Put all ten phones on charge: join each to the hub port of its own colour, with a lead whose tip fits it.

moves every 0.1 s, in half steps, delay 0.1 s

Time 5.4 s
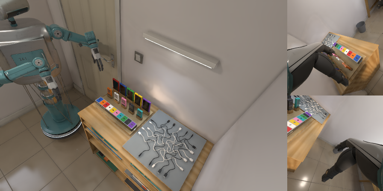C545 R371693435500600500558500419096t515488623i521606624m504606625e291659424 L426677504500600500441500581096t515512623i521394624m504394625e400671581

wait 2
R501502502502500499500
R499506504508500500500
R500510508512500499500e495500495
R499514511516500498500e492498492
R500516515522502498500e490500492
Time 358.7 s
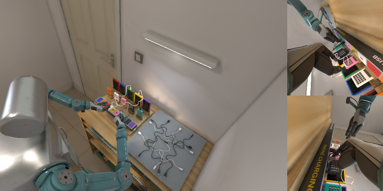C545 R486740427541548578423473558000t508537623i516560626m506545563e493706308 L452725446561522576422499563011t515472624i515435625m506456574e337690439

hold
R505514498498500504500
R507516499500500504500t511531486i507463481
R506516496
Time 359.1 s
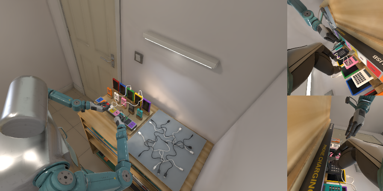C545 R486741428540548578423471557000t507538622i516560626m506545563e493705308 L452725446561522576422499563011t515472624i515435625m506456574e337690439

R503514493499502502500
R504514495t512531485i508462480
hold
R507514499
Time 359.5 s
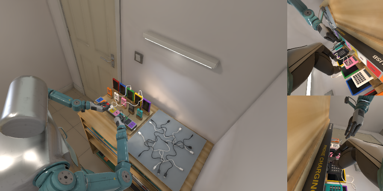C545 R486741427540547579424469557000t506539622i515561626m506545563e493706307 L452725446561522576422500563011t515472624i515435625m506456574e337690439

hold
hold
hold
R506514496497500501500
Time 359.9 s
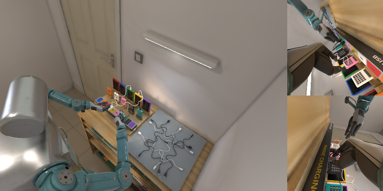C545 R486741427540547579424469557000t506539622i515561626m506545563e493706307 L452725446561522576422500563011t515472624i515435625m506456574e337690439

R507514494498500504500
R507514494500500504500
hold
R506514496497502501500
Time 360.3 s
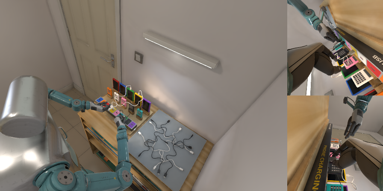C545 R485741427538547580424466556000t505540622i515561626m506545563e494705307 L452725446561522576422500563011t515472624i515435625m506456574e337690439

hold
hold
hold
R509514495
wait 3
